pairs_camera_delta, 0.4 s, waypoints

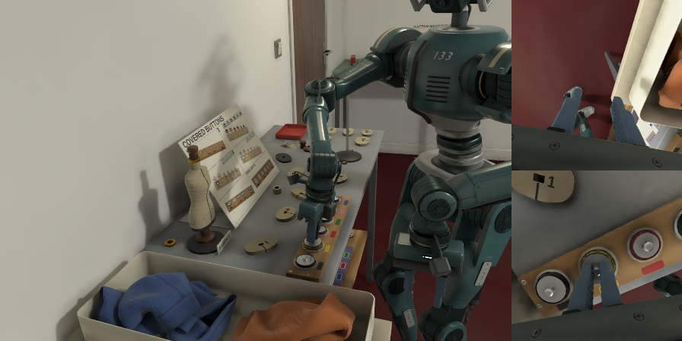R 148 170 1101, -5 87 49, 57 -38 73, 11. L 313 236 795, 8 91 41, -92 -9 38, 40. Base. Camera 661, -8 -91 -40

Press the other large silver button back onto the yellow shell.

R: position x=+1 y=+6 z=+2 rotation rx=-0.1 ry=+0.0 rz=+0.0 grip=+15 | L: position x=+0 y=+0 z=+0 | base forward=+0 left=+0 turn_left=+0.0
